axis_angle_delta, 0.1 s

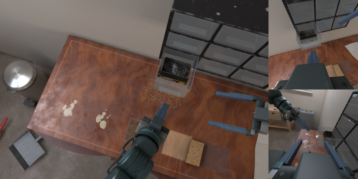R 875 -261 476, 2 91 -42, 100 -1 4, 80. L 842 -117 432, 78 -16 -61, -20 -98 0, 0. Camera 666 -72 1131, 28 9 -96, 31 -95 0

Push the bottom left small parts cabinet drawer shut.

right position: -1.0 -1.8 -0.1; rotation: -0.27 0.96 0.00 1.7
left position: 0.0 0.0 0.0; gripper: 0.0
